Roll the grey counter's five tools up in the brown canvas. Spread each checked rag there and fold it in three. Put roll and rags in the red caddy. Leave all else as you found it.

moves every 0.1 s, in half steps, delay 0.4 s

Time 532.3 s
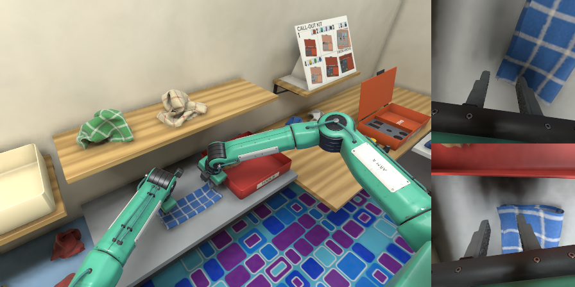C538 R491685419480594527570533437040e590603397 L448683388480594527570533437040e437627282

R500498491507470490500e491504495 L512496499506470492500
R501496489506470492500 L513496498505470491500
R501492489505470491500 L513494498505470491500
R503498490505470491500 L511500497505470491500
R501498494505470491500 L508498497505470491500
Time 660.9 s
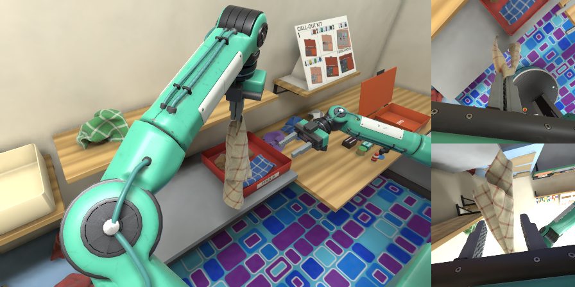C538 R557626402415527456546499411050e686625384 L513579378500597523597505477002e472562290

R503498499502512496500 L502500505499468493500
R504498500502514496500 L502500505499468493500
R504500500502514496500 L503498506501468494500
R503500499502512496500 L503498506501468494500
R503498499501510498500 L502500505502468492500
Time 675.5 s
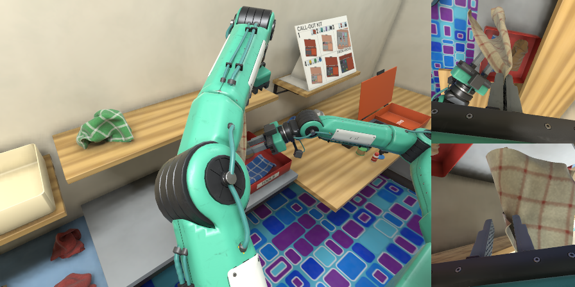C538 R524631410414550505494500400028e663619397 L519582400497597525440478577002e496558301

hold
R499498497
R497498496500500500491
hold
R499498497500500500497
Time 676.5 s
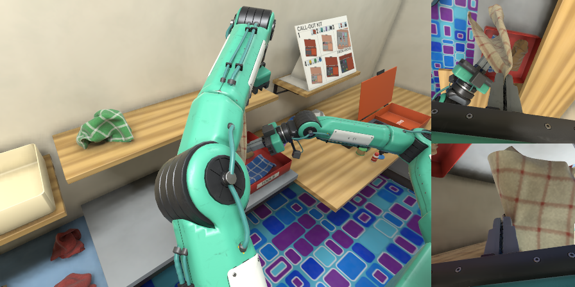C538 R524632410414550505494499400002e662619397 L519582400497597525440478577002e496558301

hold
hold
hold
hold
hold
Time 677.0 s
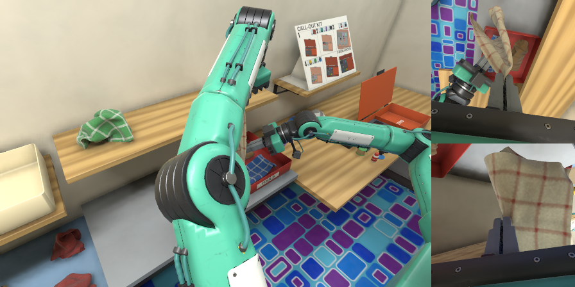C538 R524632410414550505494499400002e662619397 L519582400497597525440478577002e496558301

hold
hold
hold
hold
hold
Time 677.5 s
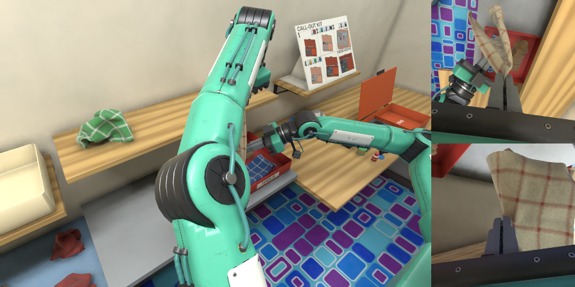C538 R524632410414550505494499400002e662619397 L519582400497597525440478577002e496558301

hold
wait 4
R501496494504500497500 L495498488499510502500
R502494492506498494500 L491498482500520504500
R501492489504496493500 L486500479501524507500
R500494487504496493500 L487500477501524507500
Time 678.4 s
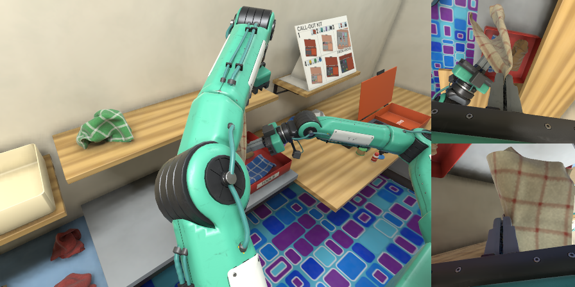C538 R524632410414550505494499400002e662619397 L519582400497597525440478577002e496558301

R502494488504498493500e495486502 L487500477499526506500e483496489
R502492488504498493500 L489500478498526508500
R503492486506496492500 L488500476500526509500
R501492485506496492500 L486500475500528509500
R500492487505496491500 L484500475501528507500
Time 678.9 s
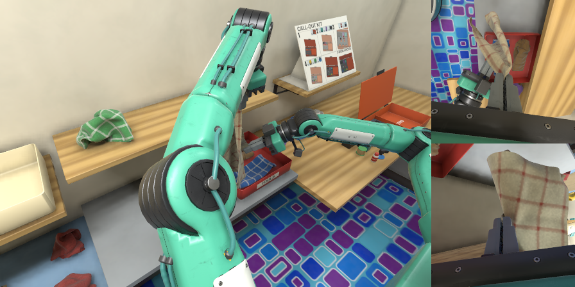C538 R524631408416554504497503400002e661618398 L517582397496597525454476586002e491557298

R500492487505494491500 L484502474499530506500
R501490485507494490500 L484504474498530508500
R503490486507496490500 L484502474500530509500
R503490486506496489500 L484502474500530509500e479500484
R501490485506496489500 L483502473499530511500
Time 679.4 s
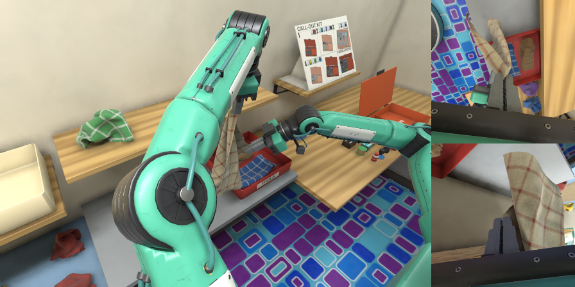C538 R525629405420561504501508400002e659613398 L513582391496597525483474595002e483556292

R499490484507496490500 L484504471499532511500
R500490482507494490500 L483506473498532508500
R499490484506494489500 L483506473498532508500
R499490484506496489500 L483504473499532511500
R500490482507494490500 L483504473499532511500
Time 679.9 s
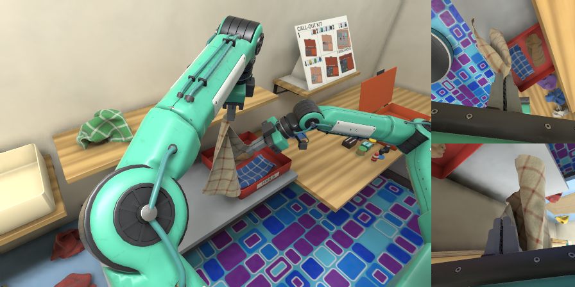C538 R526627402426567504506513401002e657610398 L509584385494597525511475596002e477556288

R500488482507494490500 L484506471497532510500e477506483
R499490484506496489500 L483508473497534510500e478506482
R499490484507496488500 L481508472499534511500
R499490484508494489500 L481508472499534511500
R498490483508494489500 L483508473497534510500
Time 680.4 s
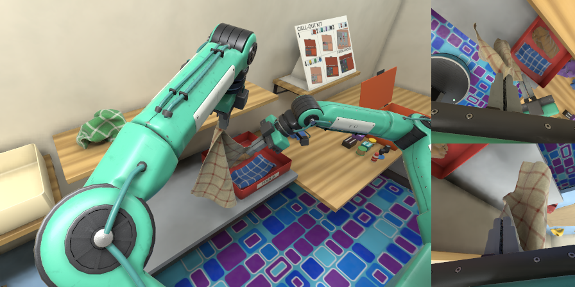C538 R526624398433574505513519403002e652605399 L504586377493596526545480587002e468558281

R498490483507494488500 L482510475497532510500
R499490486506494489500 L483510477498530508500
R498494490 L491506484499520506500
hold
hold
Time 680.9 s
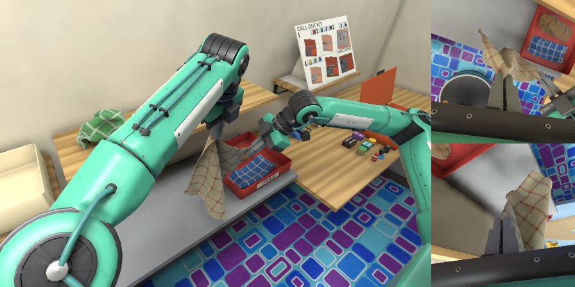C538 R526622394441580507520523405002e647601399 L499589371492596526573488567002e461560276

hold
L499498497
hold
L497498496
hold
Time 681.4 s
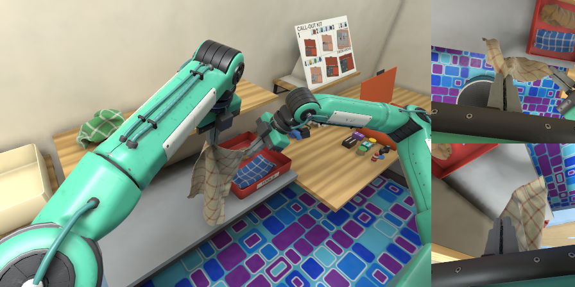C538 R526621393444582508523524406002e645600399 L498590368491596526581492558002e459562275

L499498497
hold
hold
hold
R500496496503500499500 L498500495502502501500
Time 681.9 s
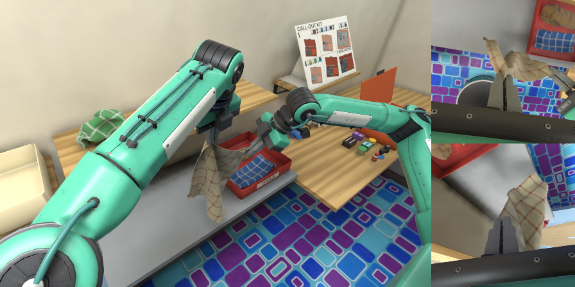C538 R525621393444582507523524406002e645600399 L497590368491596526581492559002e459562275

R500494491506498494500 L493504487500514504500
R499492486507494490500 L486508479500528509500e482510486
R495490484506494489500 L481512476500534509500e478512482
R495490484507494488500 L479512475499534511500
R494492486508494489500 L481514476497534510500
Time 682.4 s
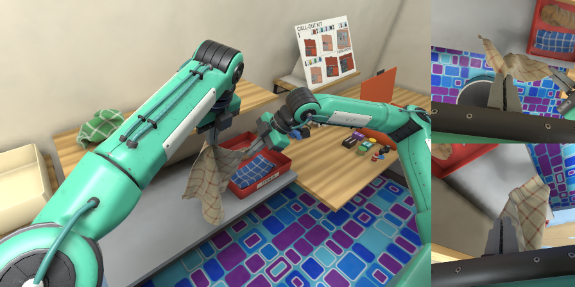C538 R526621393444583508523525406002e644599399 L497590368491596526582492557002e458562274

R496492486507494490500e477476497 L483514477497534510500
R498492487506494489500 L483514477496532512500
R497490485508496489500 L484514478498532512500
R497492485508496489500 L483514480497532510500
R496492486506494489500 L483514480497532510500
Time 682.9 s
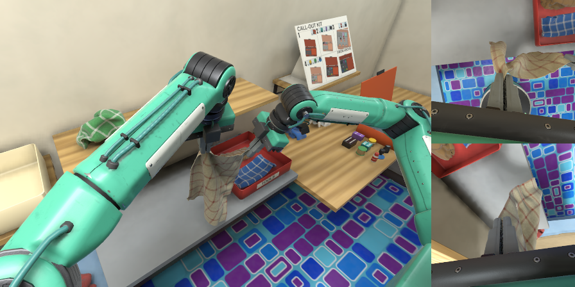C538 R524619389452587511530528409002e639595399 L492594363491596527595500531002e453565270

R495492488506494489500 L483514482497532510500
R496492486507496490500 L484514483497532510500e485514485
R496492486507496490500 L485516481497530510500
R496492486506494489500 L487514482496530512500
R495492488505494491500 L486516484497530510500
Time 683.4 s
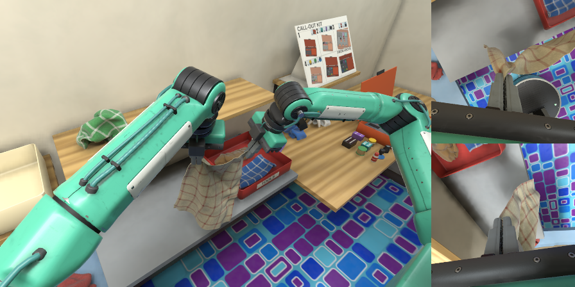C538 R523618386460591514538530412002e633589398 L488598358489596527599511500002e447570266

R495492488506496492500 L485516485497530510500
R495492488506496492500 L485514485497530510500
R495492488506496492500 L488514485497528510500
R497494489505496491500 L490514485497528510500e489510487
R497494489505496491500 L489512487497528510500
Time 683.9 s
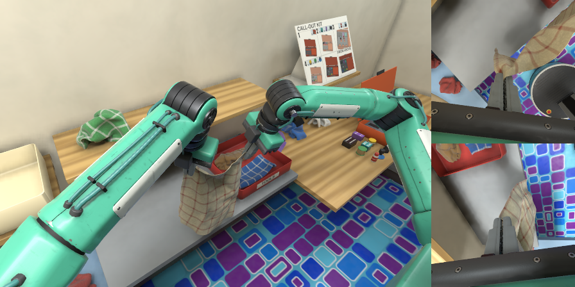C538 R522616383469593518545531416002e626584396 L483603353488595528592521468002e442575261

R496494491506496492500 L490512488498526508500
R496494491506496494500 L490514488498526508500
R496494491504496493500 L489512490497526510500
R496494491504496493500 L492512489497524510500
R496494491504496493500 L494510490498524508500
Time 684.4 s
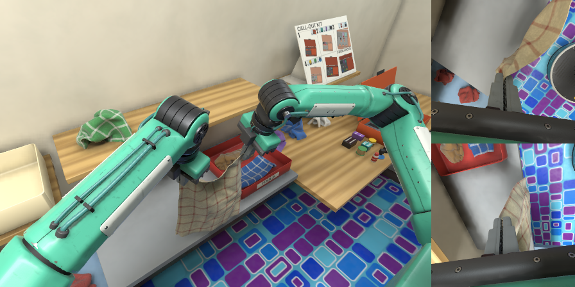C538 R520614381475595521550531420002e621581395 L479607350487595528579527445002e439577258

R497494492505498496500 L493508492497522505500
R499496493504500497500 L497506494498512504500
L502502496499504502500
hold
hold
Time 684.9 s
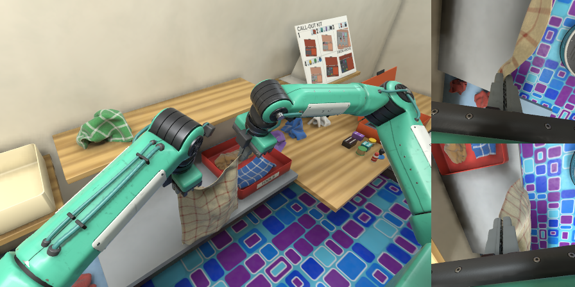C538 R518613379481595525556531423002e615577393 L476611347486595529559531426002e436582255

hold
hold
R504498500 L504498500
hold
hold
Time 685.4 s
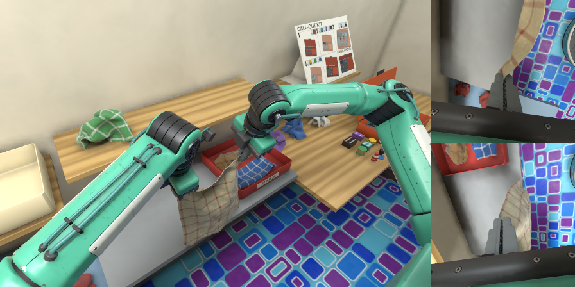C538 R518613378482595526556532423002e615577392 L476612347487595528556531423002e435582255

hold
hold
hold
hold
hold
